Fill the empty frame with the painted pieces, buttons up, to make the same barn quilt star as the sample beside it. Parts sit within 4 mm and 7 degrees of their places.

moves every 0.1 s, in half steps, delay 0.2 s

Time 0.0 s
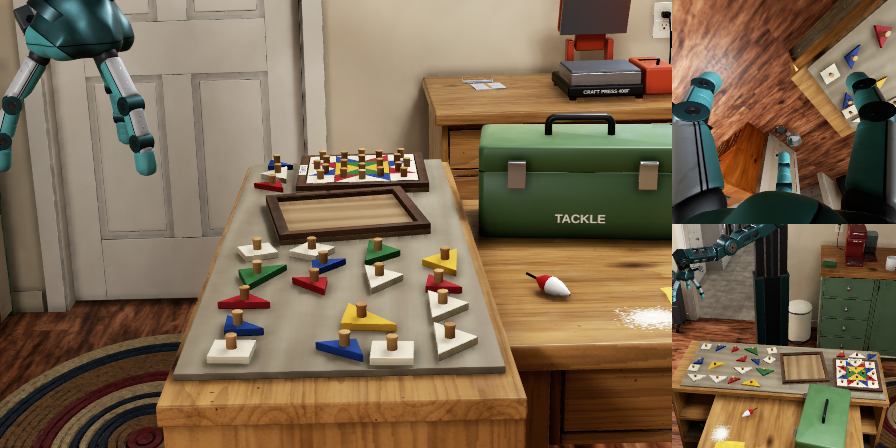C517 R440558517500600500596500529148t500416653i573542653m427542653e409501568

hold
R502504502t500506500i495497500m505497500
R503510508500498500500t500512500i490494500m510494500
R505510508i490494500m510494500
R502506504500498500500t500509500i491495500m509495500
R502500500t500506500i491495500m509495500
Rt500505500i491495500m509495500
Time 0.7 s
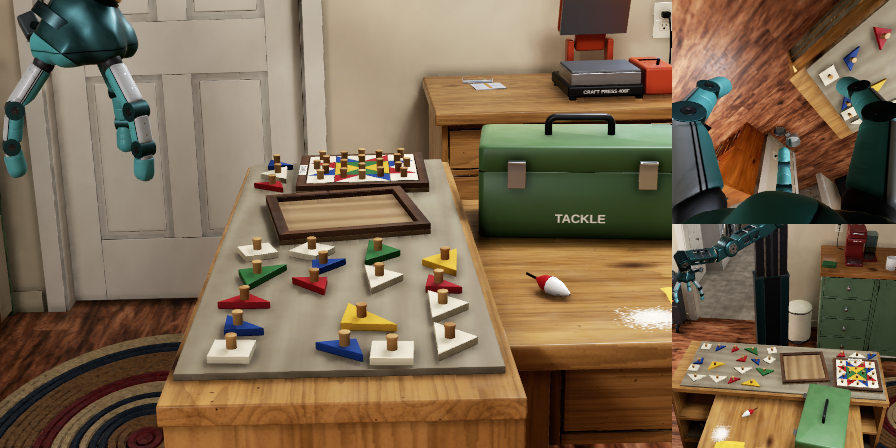C517 R441559518500600500595500530127t500428653i562536653m438536653e409503569

Rt500505500i491495500m509495500
Rt500507500i491495500m509495500
Rt500508500i490495500m510495500
Rt500508500i490494500m510494500 B500500493
Rt500508500i490494500m510494500 B500500481
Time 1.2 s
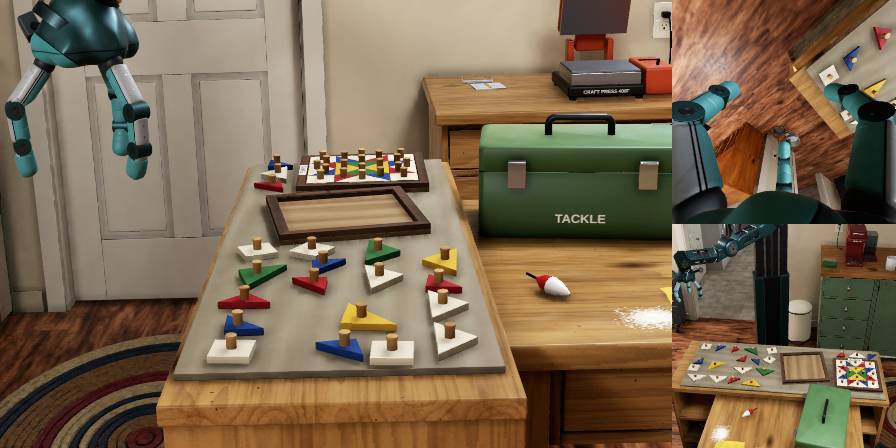C517 R441559518500600500595500530100t500438653i549528653m451528653e409503569

Rt500508500i490494500m510494500 B500500473
R496500498t500508500i490494500m510494500 B500500478
R498500500t500508500i489494500m511494500 B503500491
Rt500511500i489494500m511494500 B512500500
Rt500512500i489494500m511494500 B526500502
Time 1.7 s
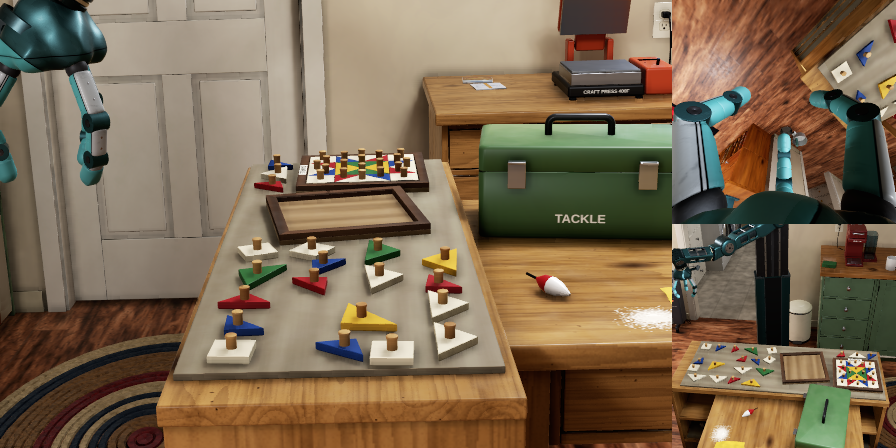C517 R434559511500600500597500524070t500450653i534520653m466520653e406503564

Rt500512500i489493500m511493500 B540500501
Rt500513500i495497500m505497500 B552500500
Rt500513499i494497499m506497499 B558500500
Rt500513499 B560500500
Rt500506498i490494496m510494496 B558500500
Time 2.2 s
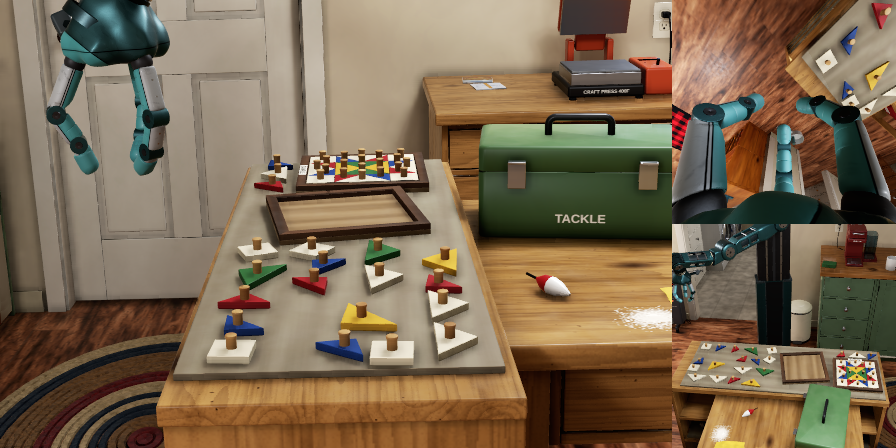C517 R456559517500600500597500525038t500469653i522513653m478513653e428503570

Rt500501500i499499500m501499500 B553500500
Rt500503501 B543500500
Rt500509497i491495496m509495496 B530500500
R494498498t500500501i501501501m499501501 B516500500
Rt500502499i498499499m502499499 B504500494
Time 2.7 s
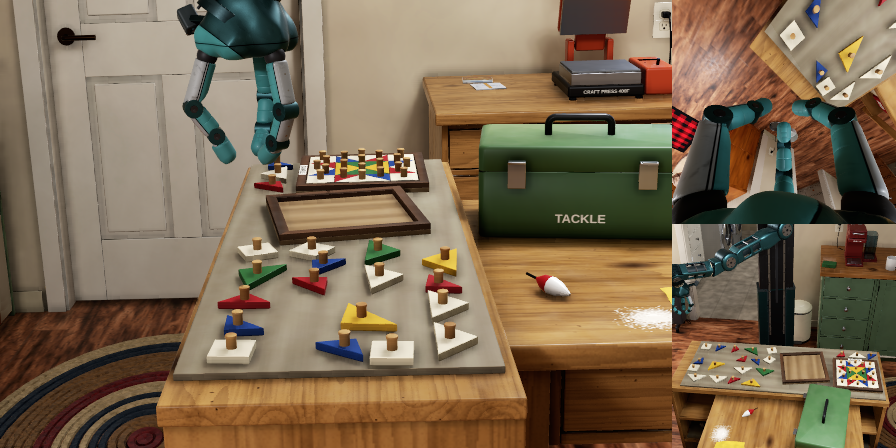C517 R482560523500600500597500525025t500478652i517510652m483510652e452503575

Rt500497502i506503503m494503503 B499500480
B499500461
R494498498 B500500447
R502502498 B500500440
B500500441
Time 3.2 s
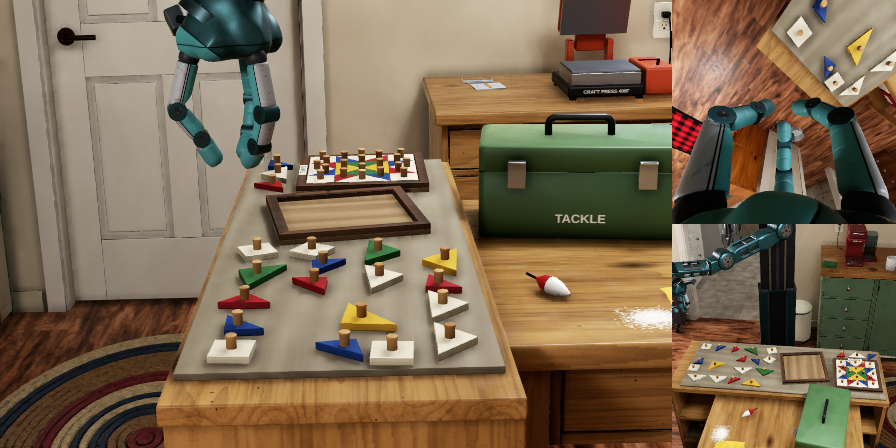C517 R470559513500600500599500515026t500478652i518510653m482510653e448503568

B500500449
B500500464
B500500484
R502498504
hold
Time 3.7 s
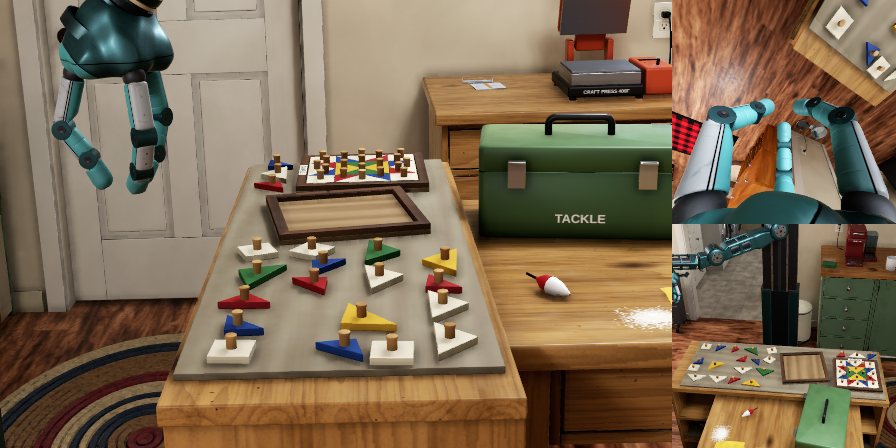C517 R450559500500600500600500499027t500478653i518511653m482511653e436503558

hold
hold
hold
hold
hold
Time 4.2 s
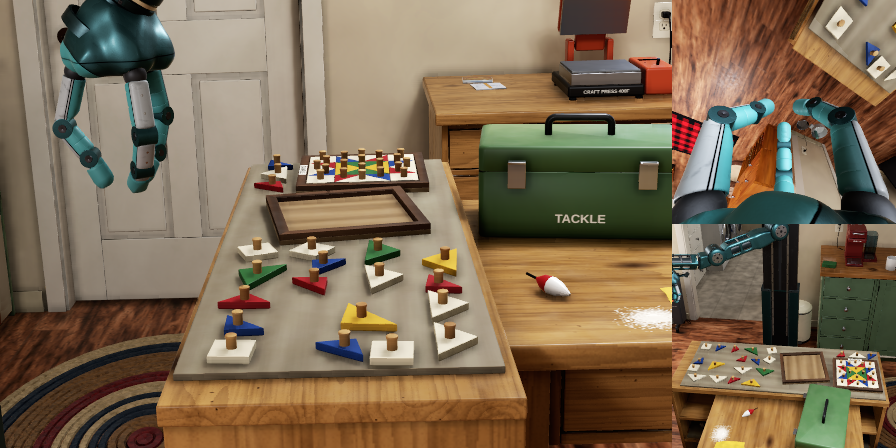C517 R452559500500600500600500500027t500478653i518511653m482511653e437503558

hold
hold
R511502489490498495500
R520506479483496493500
R527524488486494495500
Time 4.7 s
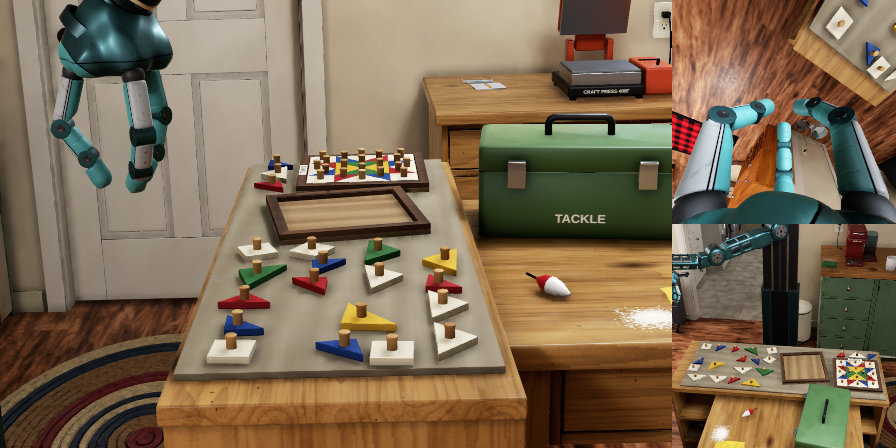C517 R452559499501600497600499500027t500478653i518511653m482511653e437505559

R534542505494492498500
R536562533502486502500
R536574555508484505500
R537580567512482507500
R535580571512480507500
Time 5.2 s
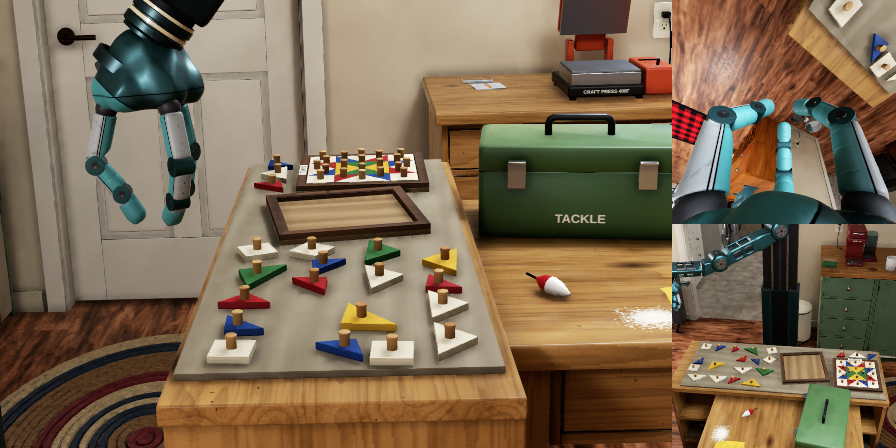C517 R460572504503600494599498510027t500478653i518511653m482511653e440513564

R532580575508480505500
R530578575502480500500
R518568582500482498500
R504558585500484500500
R506554577500484500500
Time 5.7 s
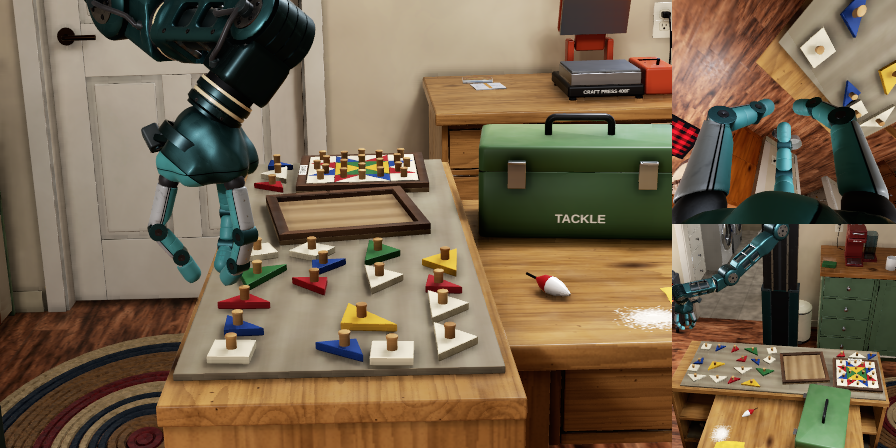C517 R468593524500600500596500528027t500478653i518511653m482511653e442532579

R513552561500486500500
R504538548502490500500
R491520537502494500500
R488508525
R491504513
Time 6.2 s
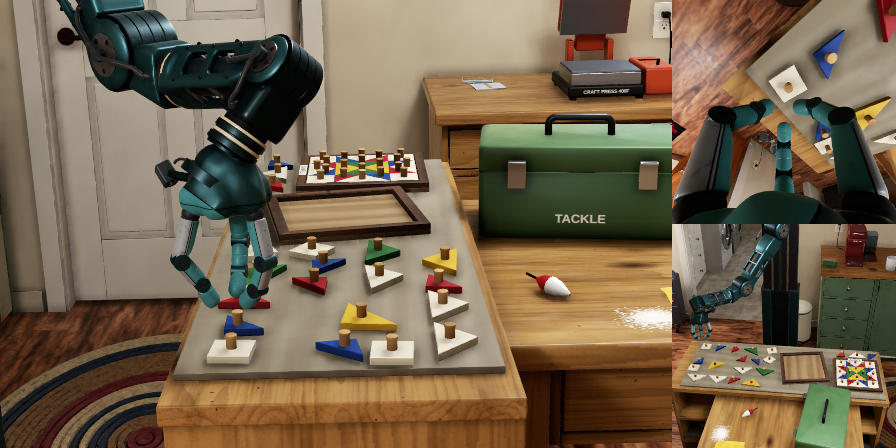C517 R469604540500600500593500538027t500478653i518511653m482511653e438546592

R496502506
R500500502
hold
hold
hold
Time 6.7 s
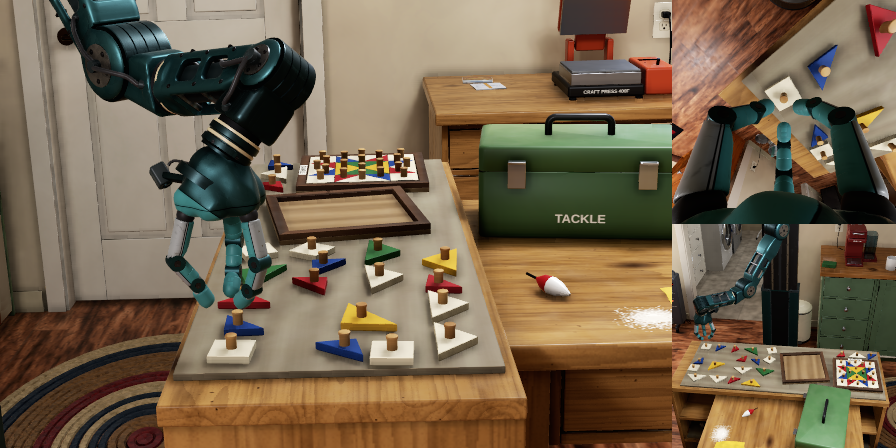C517 R468604542500600500593500538027t500478653i518511653m482511653e436547594

hold
R500510500500498500500
R500520498500496500500
R502528498500496500500
R502532498498496500500
R500534500
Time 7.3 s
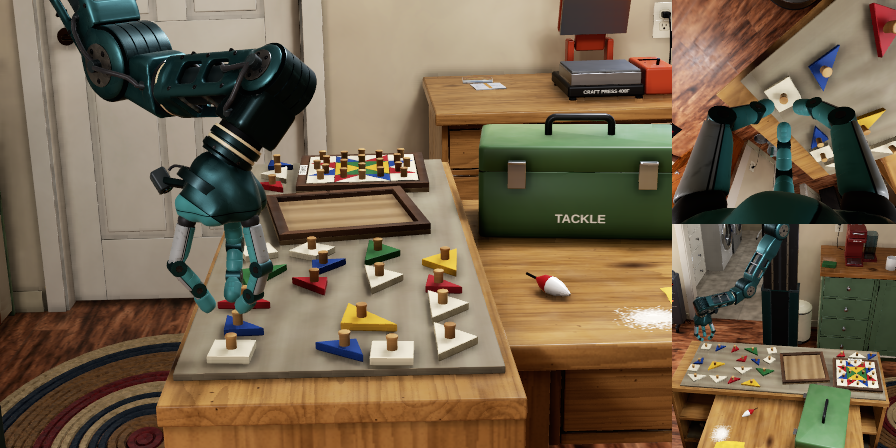C517 R468607541500600500592500540027t500478653i518511653m482511653e436547593

R500536500500498500500
R500530500
R500520500t500503500i497498500m503498500
R500512500t500505500i495497500m505497500
R500506500t500505500
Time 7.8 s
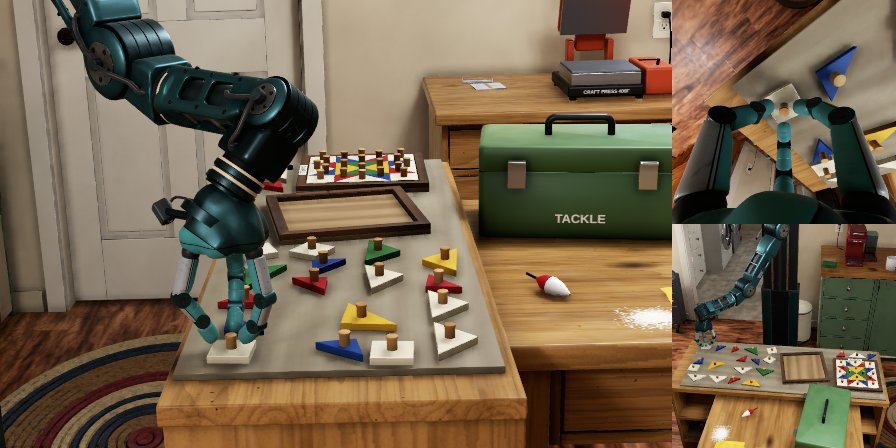C517 R468615541500600500591500541027t500478653i518511653m482511653e437547593

Rt500505500i495497500m505497500
Rt500505500i495497500m505497500
Rt500505500i495497500m505497500
Rt500505500i495497500m505497500
Rt500502499i497498498m503498498
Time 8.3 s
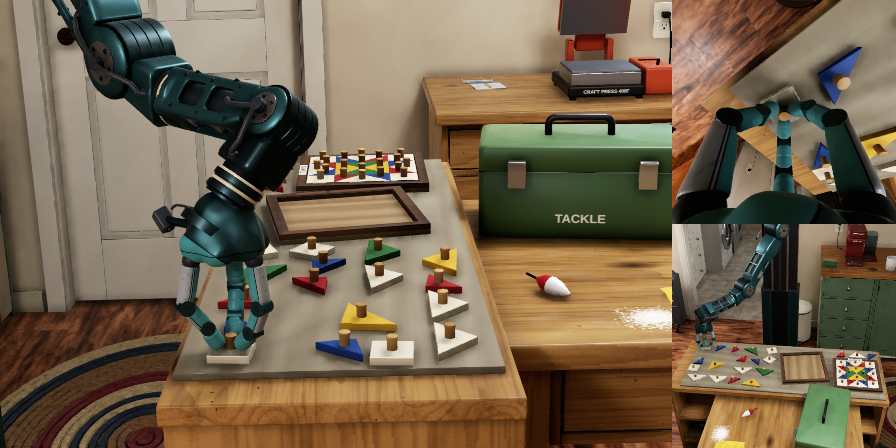C517 R468617541500600500591500541012t500485653i512507653m488507653e437546593

Rt500505497i493496495m507496495
Rt500506496i491495494m509495494
hold
R500498500
R500480500i493496496m507496496
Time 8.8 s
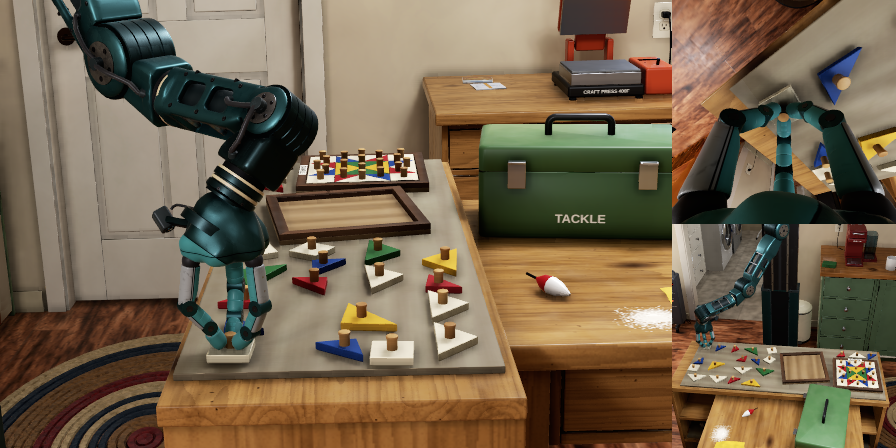C517 R468617541500600500591500541008t500487652i510506652m490506652e437547593

R502460504500498500500
R509450517500492500500
R518452533500482500500
R526468554500474500500
R533484573500470500500
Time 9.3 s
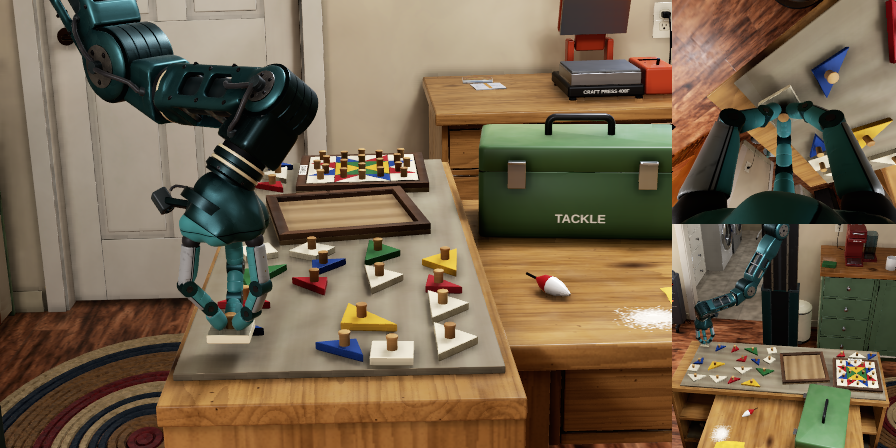C517 R469608543500600500589500545008t500487652i510506652m490506652e436549597

R535496587500466500500
R539500595500464500500
R536500601502466500500
R534500603502466500500
R530500603502466500500
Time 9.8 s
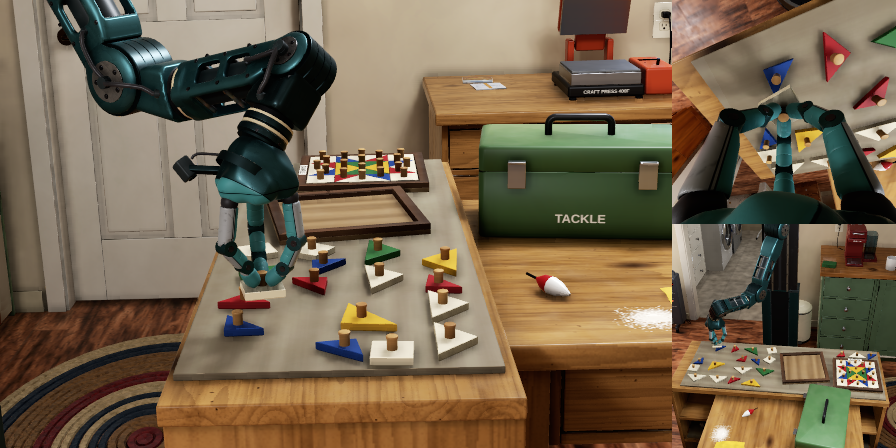C517 R479605565500600499572500570008t500487652i510506652m490506652e434556611

R528500602500466500500
R526500604500466500500
R522500606502464500500
R518500608502464500500
R514502607502466500500
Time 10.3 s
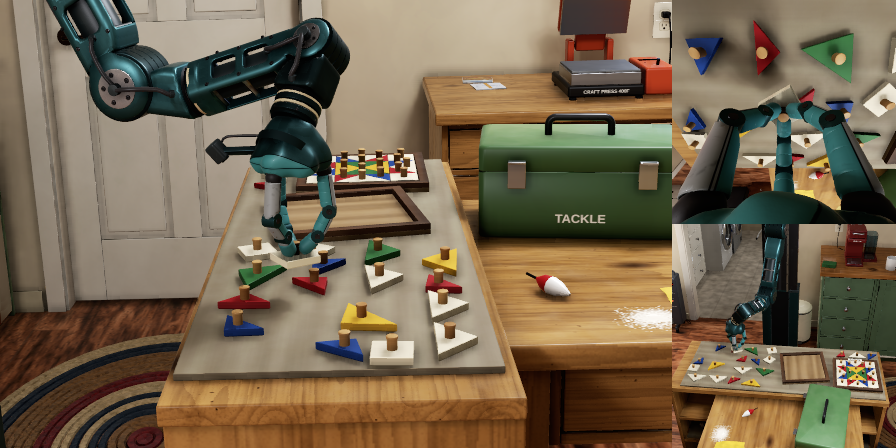C517 R486605593500600499546501589008t500487652i510506652m490506652e431559624

R512500607502466498500
R510500607502466498500
R506500607502464500500
R504500607502464500500
R500500606500466500500
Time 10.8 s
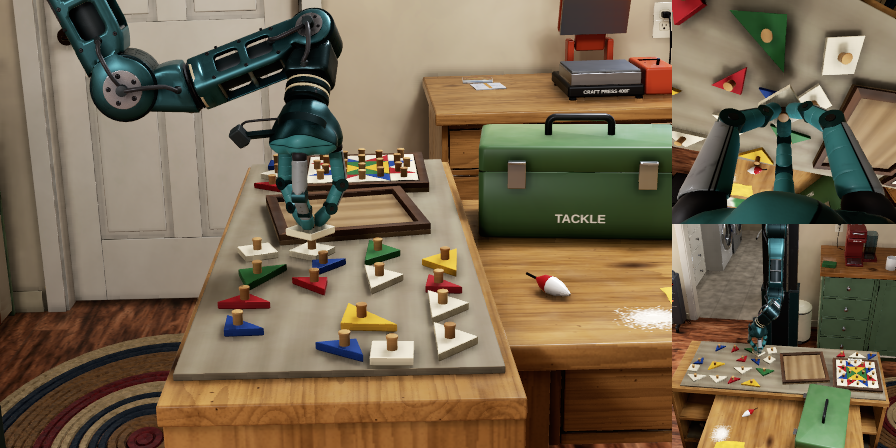C517 R489605622500600500516500599008t500487652i510506652m490506652e427561634

R496500606500466500500
R494500604502466500500
R492500604502466500500
R488500603502466500500
R484500603502464500500
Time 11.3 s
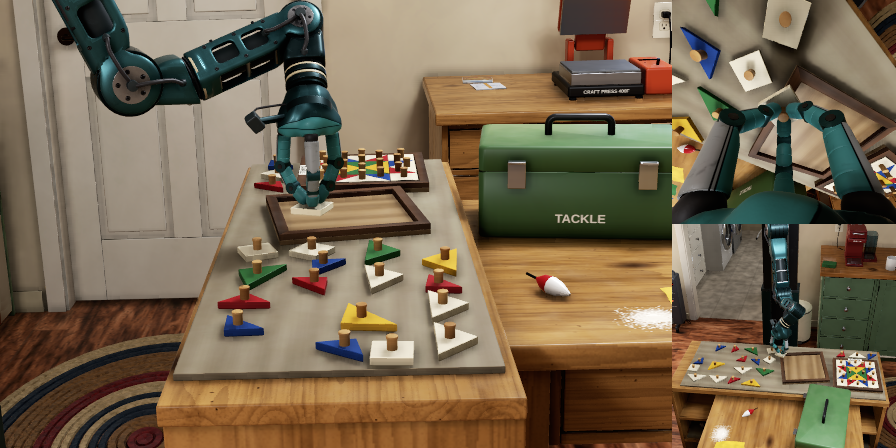C517 R489605650500600499483501599008t500487652i510506652m490506652e426561644

R480500599502464500500
R481500597502466500500
R482502585502468500500
R482504573500470500500
R484506555500474500500
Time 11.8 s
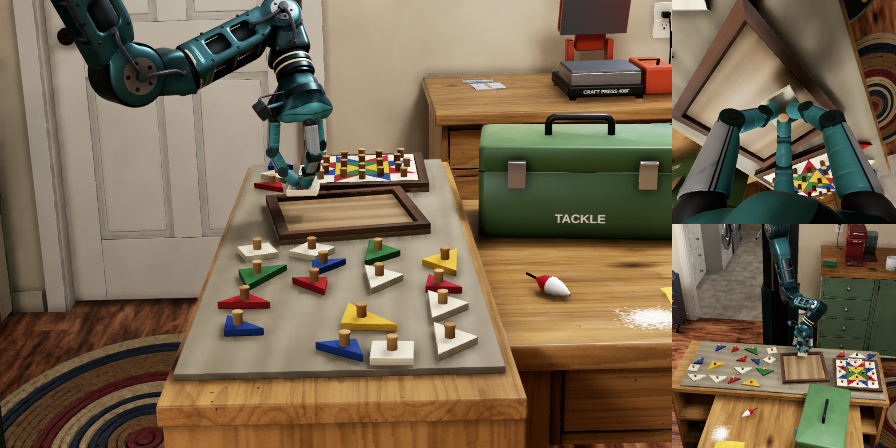C517 R484605677500600500453500588008t500487652i510506652m490506652e424559653

R489508539502480500500
R492506523502490500500
R495504514502496500500
hold
R500500500
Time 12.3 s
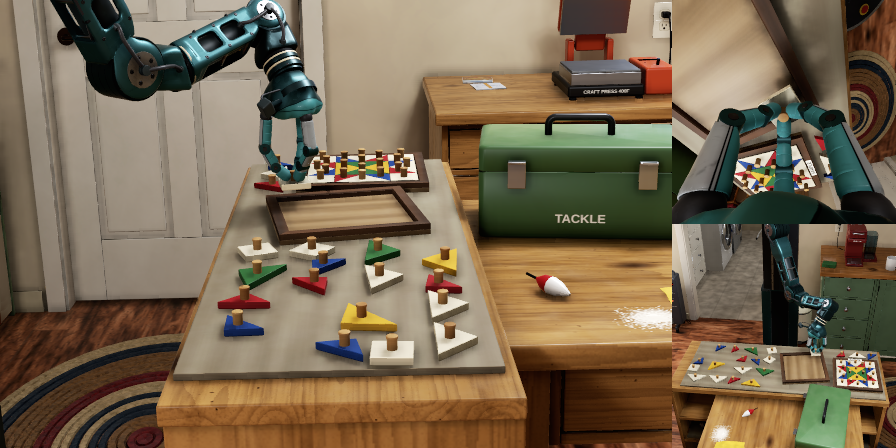C517 R481607688500600500438500578008t500487652i510506652m490506652e423558656

hold
hold
hold
R498512498500502500500
R498524498500504500500
R498530498
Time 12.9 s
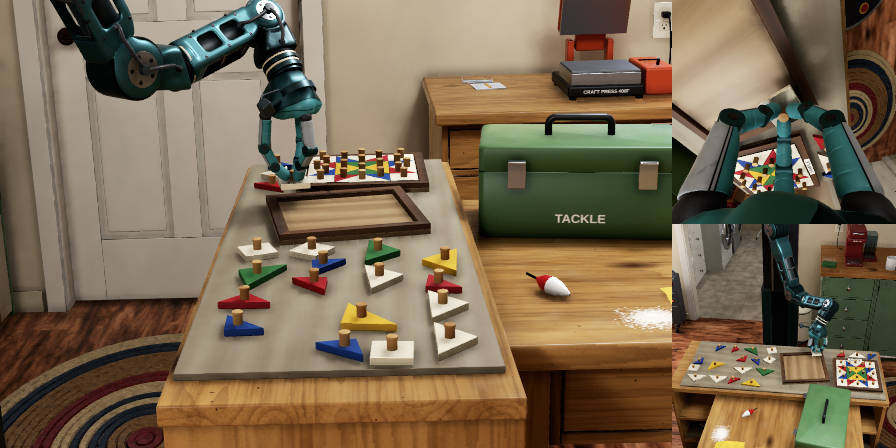C517 R481608689500600501438500579008t500487652i510506652m490506652e423558656

R500526500
R498520500
R498514502
R498510502
R498506500
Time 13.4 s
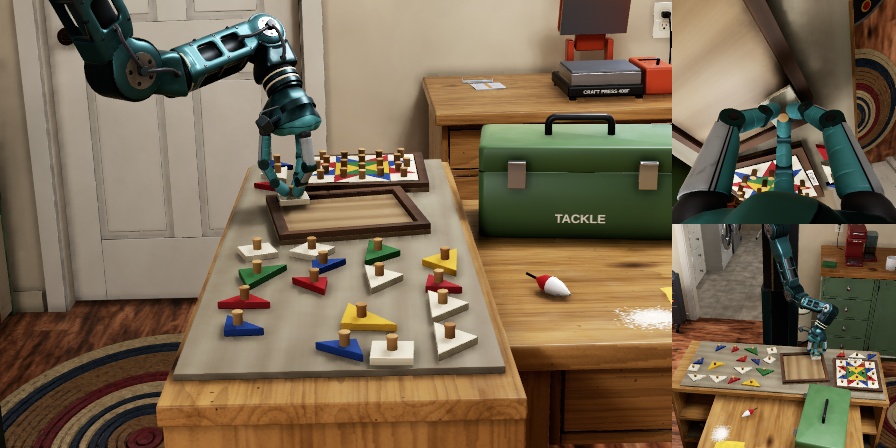C517 R480614689500600500439500579008t500487652i510506652m490506652e423559656

hold
R500500500
hold
hold
R500500500t500503498i497498498m503498498
Rt500499500i499500500m501500500
Ri501500500m499500500
Rt500498500i501501500m499501500
Ri502501500m498501500
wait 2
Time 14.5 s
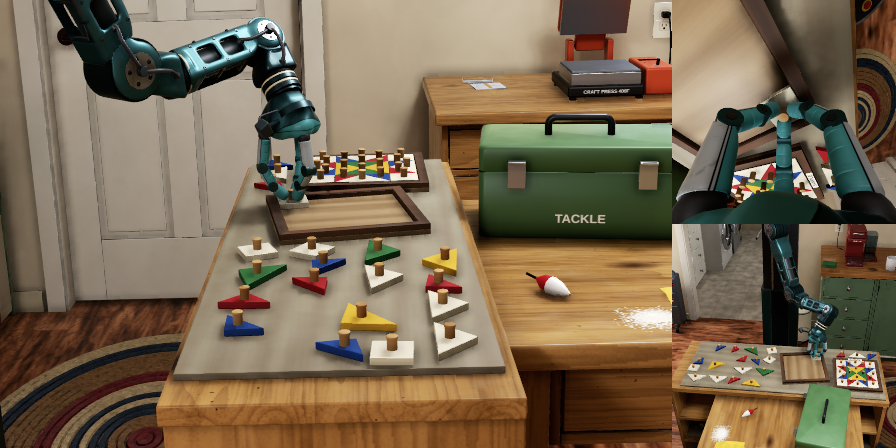C517 R480615689500600500439500579013t500485652i512507652m488507652e422559656

Rt500501500
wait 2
R500498500t500497500i504502500m496502500
R500492500t500496500
R500478500i504502500
R500466498m498501500
R503458482500502500500
R507458462500506500500
R509474440500508500500
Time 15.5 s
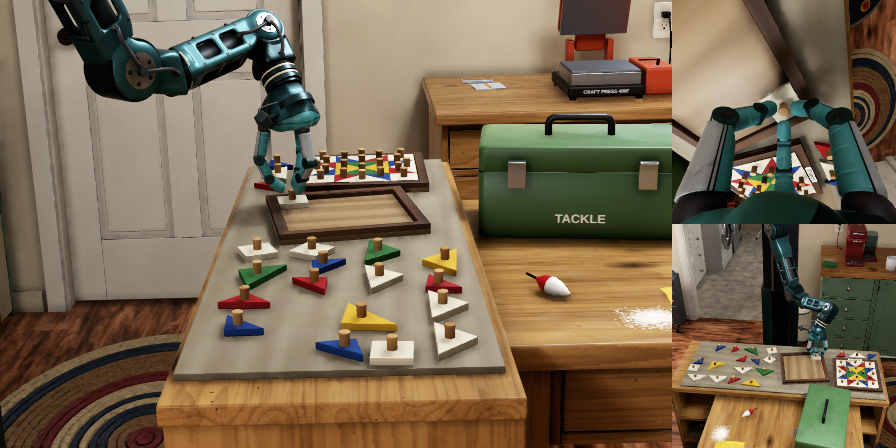C517 R480610688500600501439500579021t500481652i516509652m484509652e422559655

R510490423498508500500
R513500409498510500500
R516500401500510500500
R516500397500510500500
R516500399498510500500
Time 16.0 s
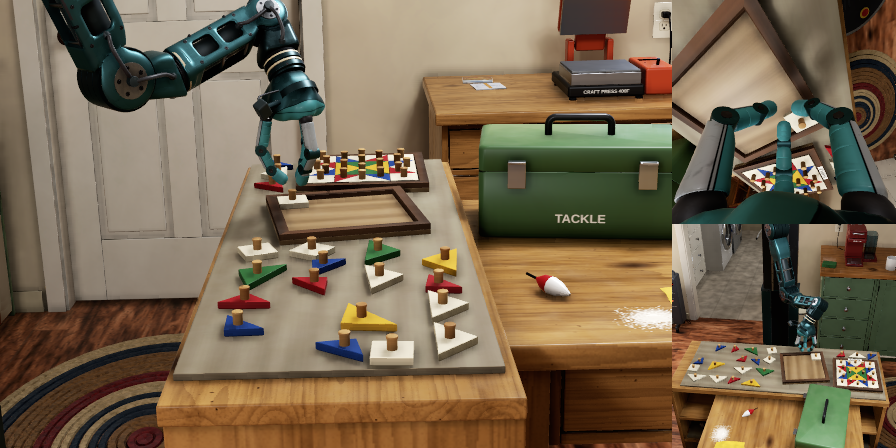C517 R483605669500600500446500584022t500481652i517510652m484510652e420562646

R516500399498510500500
R516502401498510500500
R515502409498510500500
R512504423498508500500
R509506440498506500500
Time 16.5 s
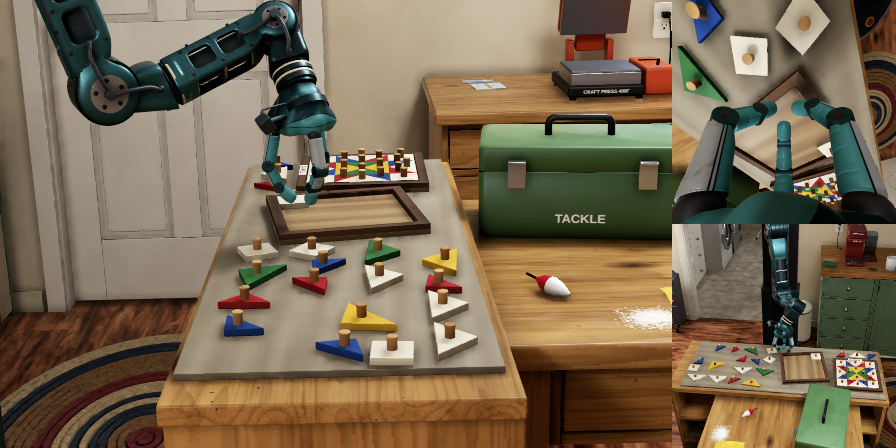C517 R487605642500600500454500589022t500481652i517510652m484510652e418564637

R505508456498506500500
R504506474
R503504486
R500502494500500498500
hold
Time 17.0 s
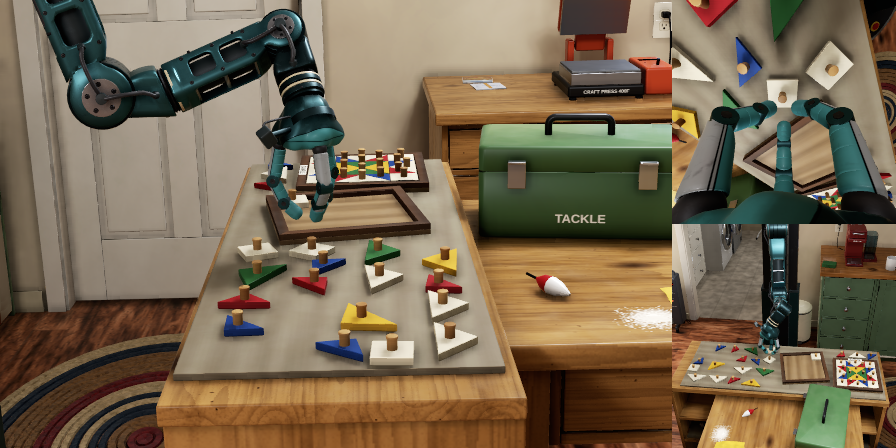C517 R489607630500600500458500591022t500481652i517510652m484510652e419564635

hold
hold
hold
R500516500
R500530500
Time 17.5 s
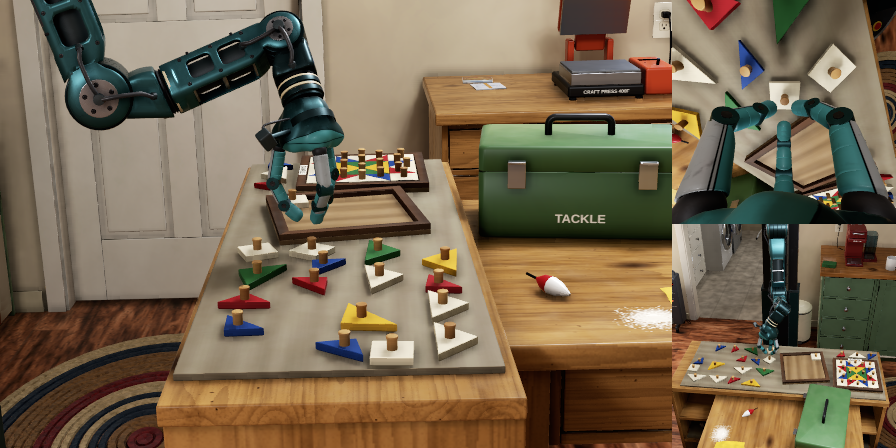C517 R489607629500600500458500591022t500481652i517510652m484510652e418564634

R498536502
R498534502t500502500i498499500m502499500
R500528500t500504500i496497500m504498500
R500520500
R500512500t500504501i495497500m504497500
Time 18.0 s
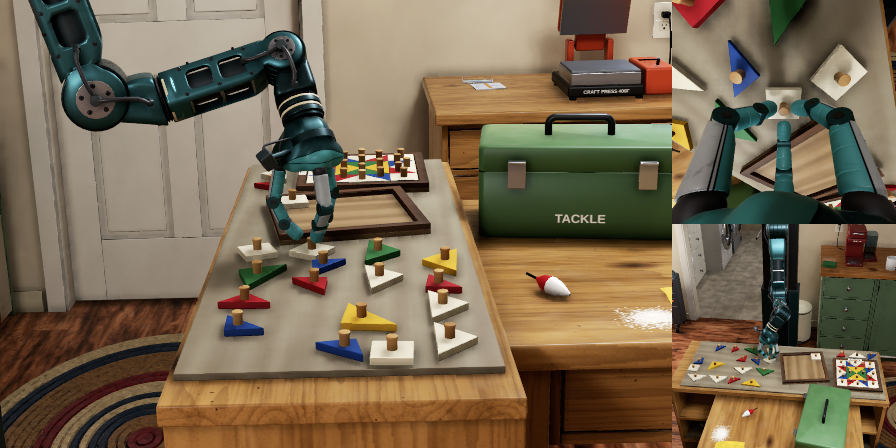C517 R489615629500600500458500591019t500483652i515509653m485509652e417564634

R500506500t500504501i495497500m504497500
Rt500504500i495497500m504497500
Rt500502499i499499499m501499499
Rt500504498i495497497m505497497
Rt500507497i492495495m508495495
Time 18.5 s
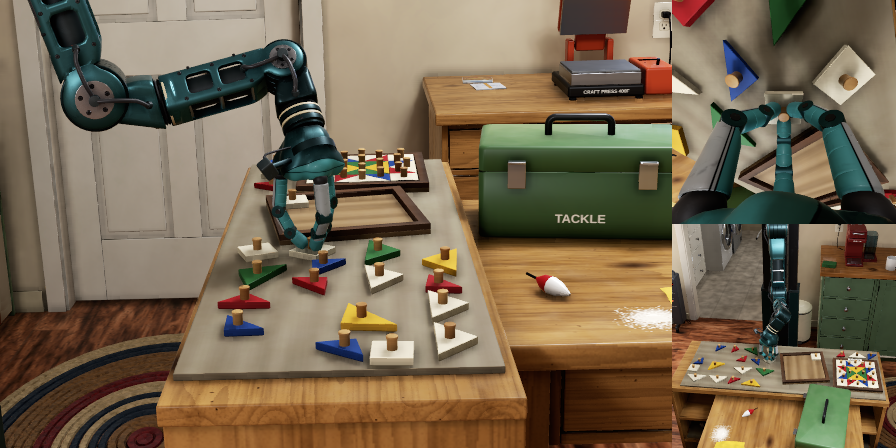C517 R489617629500600500458500591010t500487653i511506653m488507653e416564634

Rt500506497
hold
hold
R500480500
R500458502
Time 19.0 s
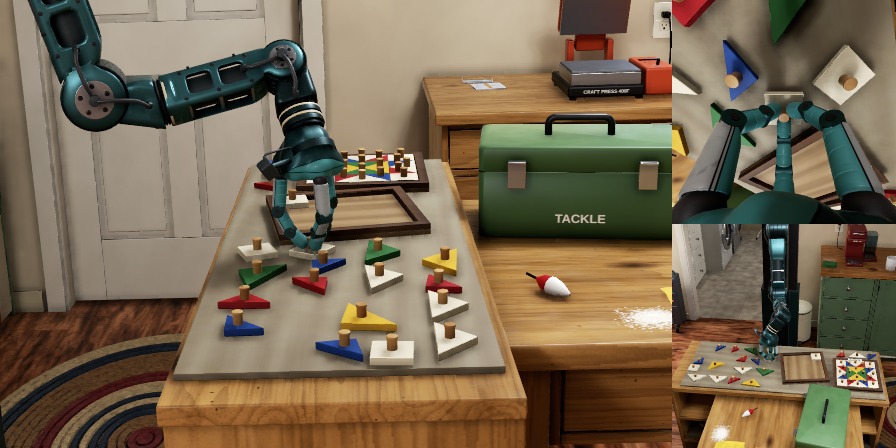C517 R489617629500600500458500591008t500488652i510506652m489506652e416564634

R507448517500492500500
R516450533500486500500
R524466554500480500500
R529484570500474502500
R536496583500470502500
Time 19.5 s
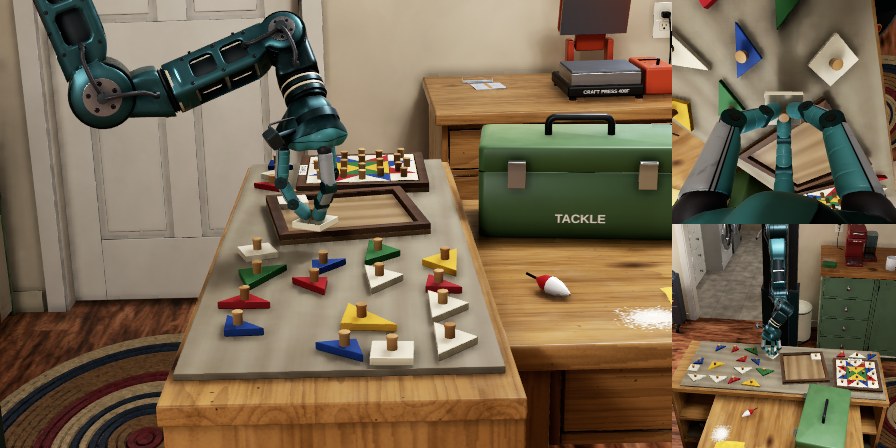C517 R492606636501600500450501587008t500488652i510506652m489506652e420563636

R537500589500472500500
R539500593500472500500
R539500593502470500500
R539500593502470500500
R539500593502472500500
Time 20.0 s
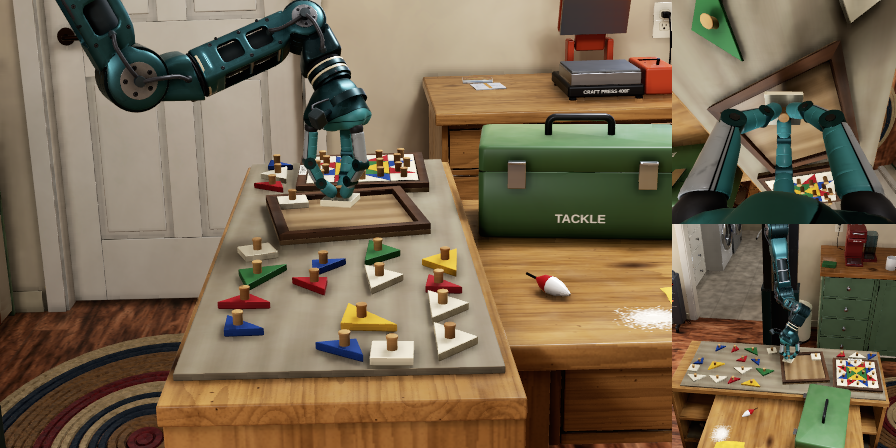C517 R502605659500600499429500570008t500488652i510506652m489506652e430559646

R539498593500472498500
R537498591500472498500
R534502583502472500500
R529504570502474500500
R522506552502478500500
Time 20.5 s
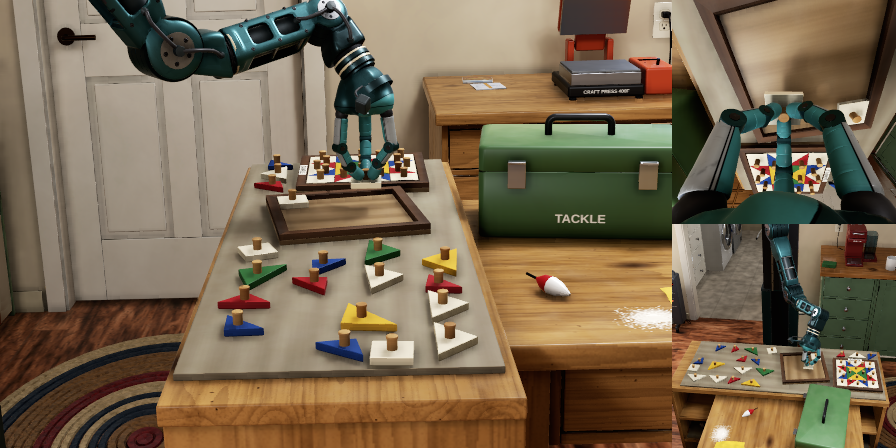C517 R512605684500600499413500549008t500488652i510506652m489506652e440550658

R517508539502484498500
R510506525502492498500
R507502513
R504500504500500500500
hold
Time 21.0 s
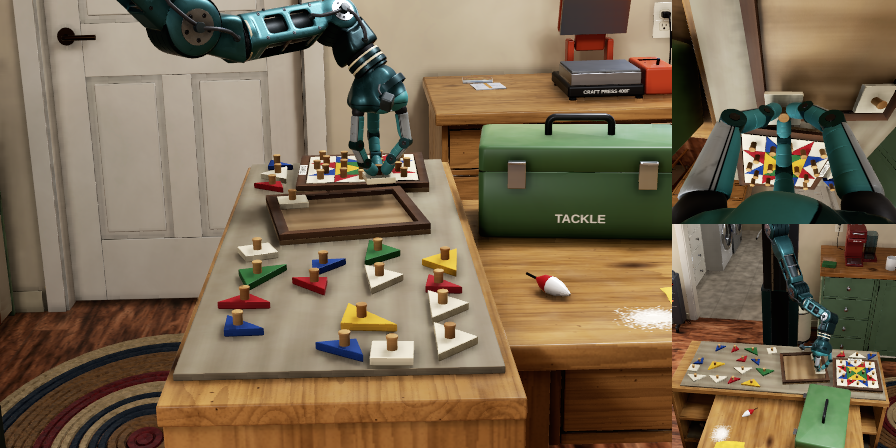C517 R516607693500600500407500538008t500488652i510506652m489506652e445544663

R500500500
hold
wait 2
R500512500500498500500
R498524500500496500500
R498528498
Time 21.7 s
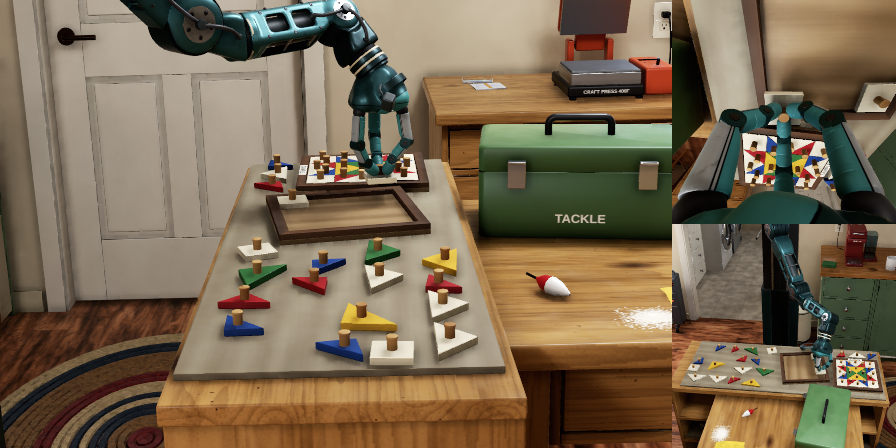C517 R516608694500600500407500537008t500488652i510506652m489506652e445544663

R500524498
R502520500
R502516502
R502510502
R500506502
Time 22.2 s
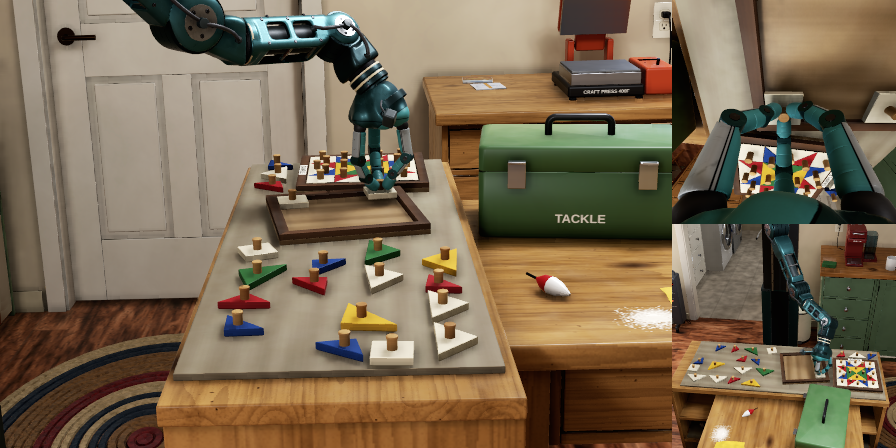C517 R516614693500600500407500536008t500488652i510506652m489506652e446543664

hold
R500502500
hold
hold
Rt500504498i494497497m505497497
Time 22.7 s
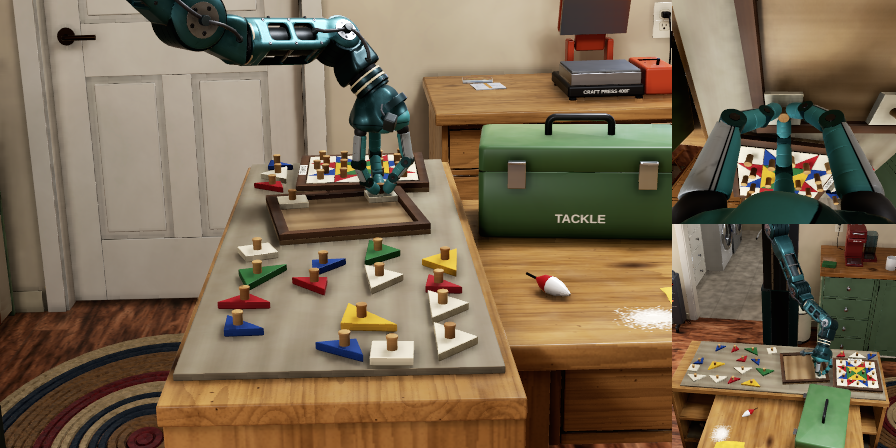C517 R516615694500600500407500536009t500487652i511506652m489506652e446542664

Rt500501499i498499499m502499499
R500500500t500499500i501500500m499500500
Rt500499500i501501500m499501500
Rt500498500i502501500m498501500
Ri502501500
Rt500498500
Rt500499500
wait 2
R500496500t500496500i504502500m496502500
R500492500
R500480500
R498466496
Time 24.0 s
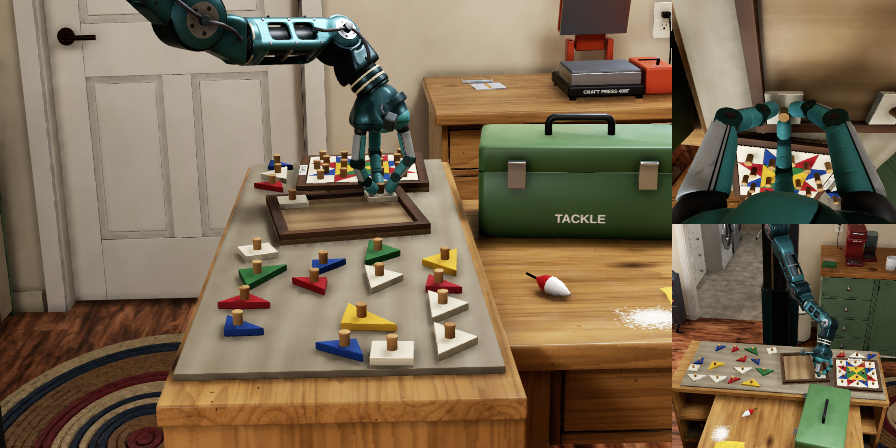C517 R516614694500600500407500536019t500482652i515509652m485509652e446543664

R487458483500506500500
R475458466500512500500
R460474447500518500500
R449490430500522500500
R440500417500524500500
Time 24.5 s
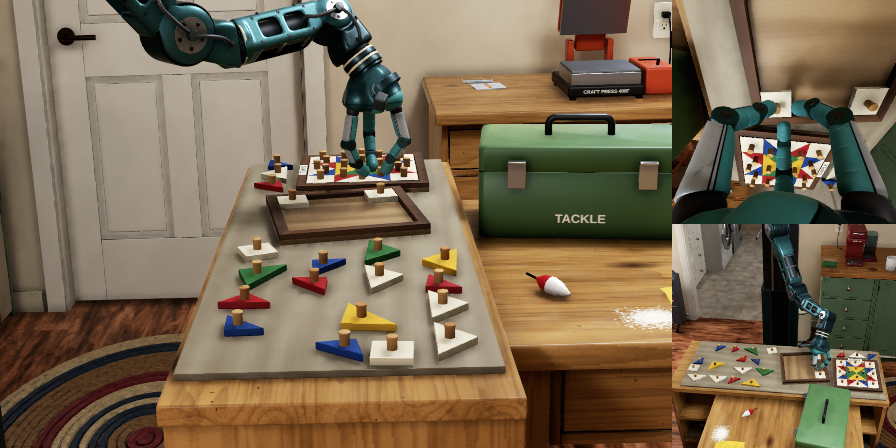C517 R511605687500600500410500543022t500481652i516510652m483510652e440550659

R437500411500524502500
R433500407500524502500
R433500407498524500500
R433502407498524500500
R433500409500524502500
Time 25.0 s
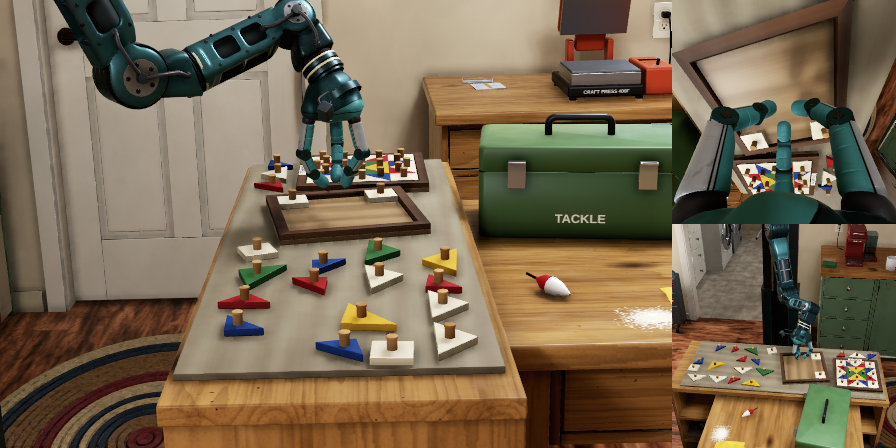C517 R494605664501600500422500562022t500481652i517510652m483510652e423561644

R433500409500524502500
R435500409498524500500
R440502417498524500500
R449504430500522502500
R462506447500518502500
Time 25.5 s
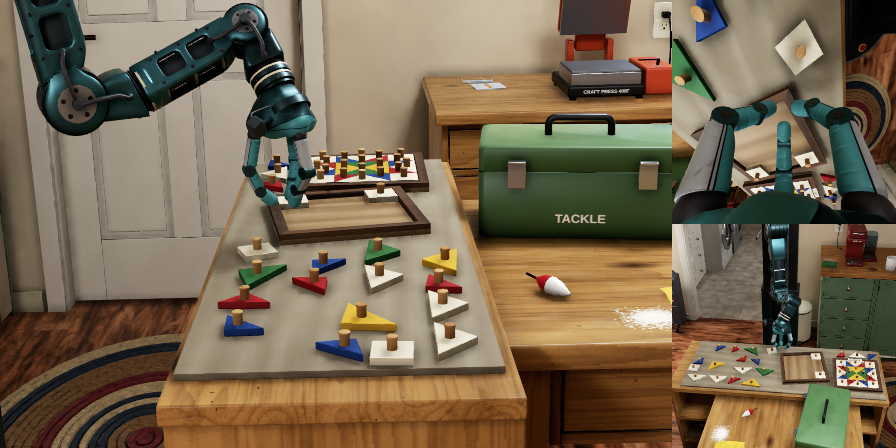C517 R476605640501600500438500578022t500481652i517510652m483510652e405566633

R473510462498514500500
R484508477498508500500
R491504487
hold
hold
